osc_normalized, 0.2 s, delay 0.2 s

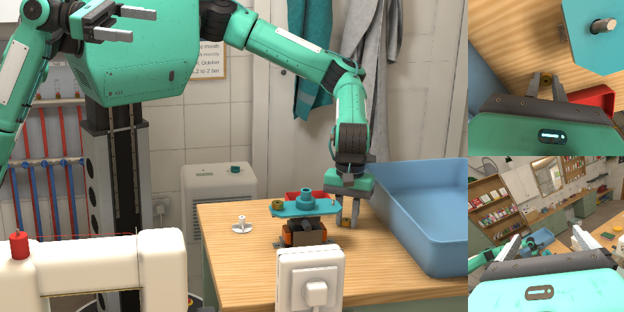R 500 -166 504, 73 68 -7, 67 -72 -17, 110. L 635 284 16, 1 -1 -100, -81 -59 0, 26. Base. Camera 1683 -672 733, -79 48 -37, 52 85 0

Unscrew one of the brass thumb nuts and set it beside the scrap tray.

[0.000, 0.000, 0.000, 0.000, 0.000, 0.000, -1.00, -0.002, -0.003, 0.000, 0.000, 0.000, 0.000, 0.31, 0.000, 0.000, 0.000]
